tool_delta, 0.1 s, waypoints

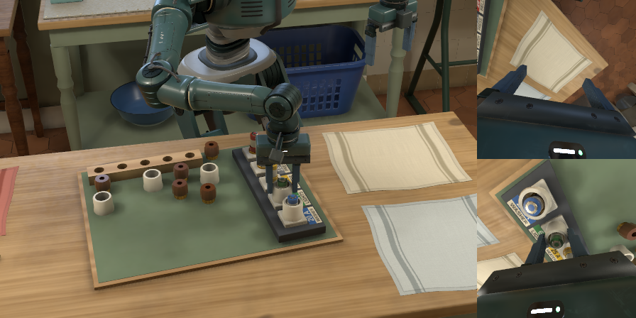R 75 953 1287, 0 100 0, -100 0 -2, 42. L 333 777 1565, 0 100 0, 81 0 59, 110. Base. Camera 1849, -1 56 83, 100 2 0

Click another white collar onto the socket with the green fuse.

R500500499499500499507 L500500500 B501500500
